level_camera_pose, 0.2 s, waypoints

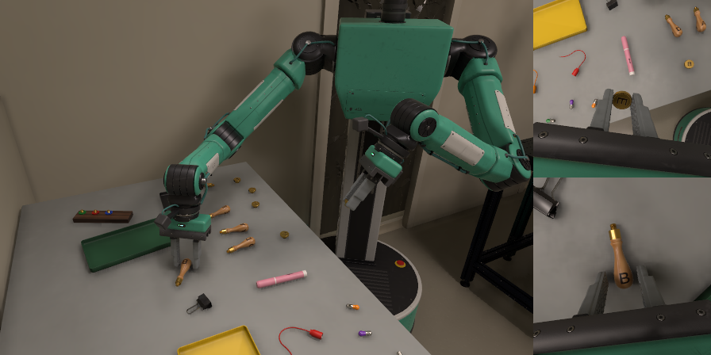R -192 621 726, -4 98 -18, -99 -1 17, 39. L 182 433 702, -55 82 -15, 3 21 98, 24. Camera 642, 0 47 88, 100 0 0
R452655431496598482401499517039 L546608425445582485503521598024

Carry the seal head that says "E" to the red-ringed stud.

R451649432496598482402499518039 L546608425445582485503521598014
